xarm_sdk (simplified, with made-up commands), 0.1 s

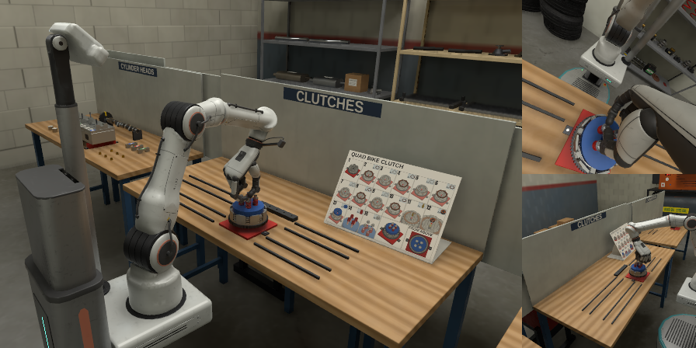R 509 127 121, 18 -3 -98, -98 7 -18, 0, tips 24 52 155, 29 80 156, 9 64 89, -14 60 80, -31 59 73. Base. Camera -380 -932 755, 62 69 -36, 75 -66 2
arm.set_servo_cartesian([508.9, 127.0, 120.9, -169.6, -0.7, -94.3])
arm.set_gripper_position(0)
arm.move_thumb(24.3, 52.4, 154.5)
arm.move_index(29.4, 79.7, 156.3)
arm.move_middle(9.2, 63.8, 89.4)
arm.move_ring(-14.3, 60.5, 79.5)
arm.move_little(-31.1, 59.2, 72.5)
base.move(0.0, 0.0, 0.0)

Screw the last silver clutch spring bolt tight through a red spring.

arm.set_servo_cartesian([511.3, 124.6, 120.2, -169.5, -0.3, -100.8])
arm.move_thumb(26.8, 62.8, 149.0)
arm.move_index(28.9, 69.2, 150.8)
arm.move_middle(9.2, 63.2, 89.7)
arm.move_ring(-14.8, 60.4, 79.5)
arm.move_little(-30.1, 58.4, 73.1)
base.move(0.0, -0.1, 0.0)
